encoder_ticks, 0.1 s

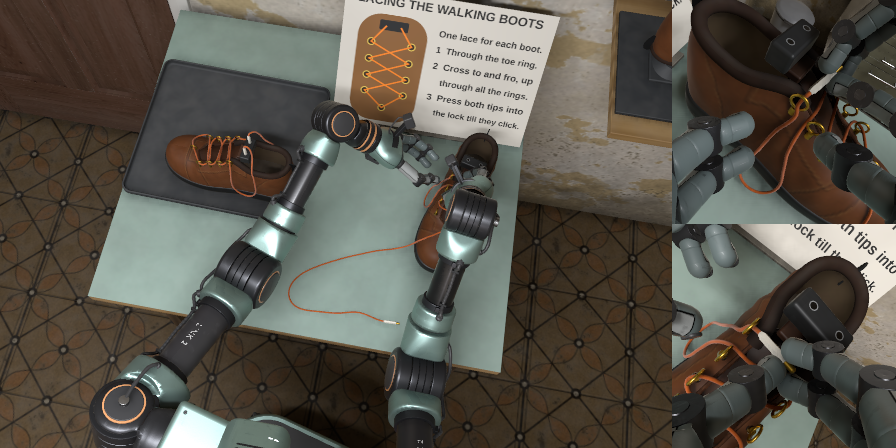R joints 55 -17 80 -10 -97 44, 729 -97 906, 61 10 -78, 64 -64 42, 0, tips 0 -8 145, 12 7 146, -12 3 145. L joints 67 -7 44 47 -86 53, 733 -21 893, 22 -79 -57, -82 -47 32, 35, tips 0 27 145, 12 -26 147, -12 -26 146. Torso joints 491. Base. Camera 100 -89 2144, 33 14 -93, 41 -91 1
2674,1858,2956,1932,949,2546,0,0,-8,145,12,7,146,-12,3,145,2813,1963,2545,2580,1072,2646,35,0,27,145,12,-26,147,-12,-26,146,491,0,0,2048

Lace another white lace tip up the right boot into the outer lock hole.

2684,1861,2952,1935,943,2547,0,0,-2,142,12,0,144,-12,2,145,2813,1963,2545,2580,1072,2646,36,0,28,145,12,-26,147,-12,-26,146,491,0,0,2048
